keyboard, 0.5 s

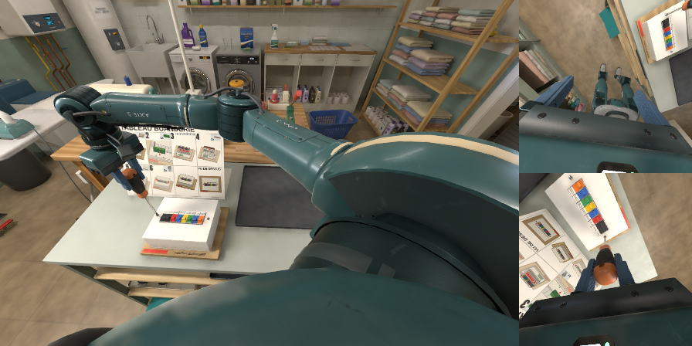R -343 362 344, -2 100 0, -36 -1 -93, 32. L -334 163 24, 0 100 0, 70 1 71, 109. Base. Head -45 44. Camera 626, 0 70 72, 100 0 0

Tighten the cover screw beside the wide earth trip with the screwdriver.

R> d5 f2 w3 k1 e61 x32
